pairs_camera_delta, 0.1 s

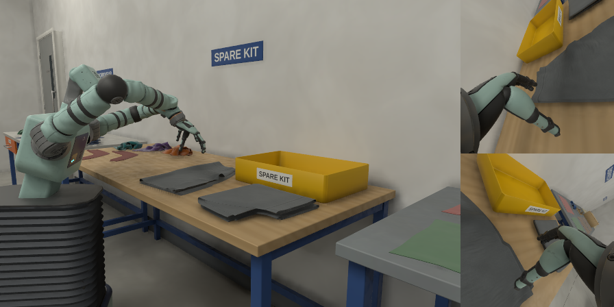R -151 -15 1326, 0 99 16, 95 5 -32, 81, tips 13 -11 103, 18 88 105, 3 90 105. L -212 -68 1659, 0 99 16, -99 -2 15, 81, tips 13 10 103, 18 -89 104, 3 -89 105. Base. Camera 349, 0 -99 -16

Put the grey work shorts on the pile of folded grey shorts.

R: position x=+0 y=+0 z=-1 rotation rx=+0.1 ry=+0.0 rz=+0.0 thumb thumb_x=+0 thumb_y=-1 thumb_z=-1 index index_x=+0 index_y=+1 index_z=-1 middle middle_x=+0 middle_y=+0 middle_z=+0 | L: position x=+0 y=+0 z=-1 rotation rx=+0.1 ry=+0.0 rz=+0.0 thumb thumb_x=+0 thumb_y=+0 thumb_z=+0 index index_x=+0 index_y=+0 index_z=+1 middle middle_x=+0 middle_y=+0 middle_z=+0 | base forward=+16 left=-58 turn_left=+4.7
